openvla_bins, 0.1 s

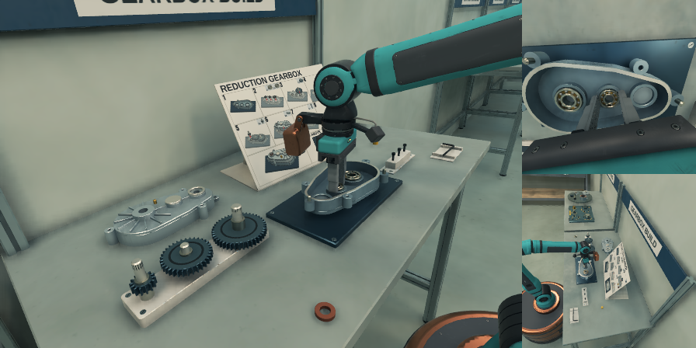R 175 21 703, 8 90 42, -54 40 -74, 34. Camera 382, -8 -90 -42

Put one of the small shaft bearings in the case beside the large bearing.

129 128 128 128 128 128 115
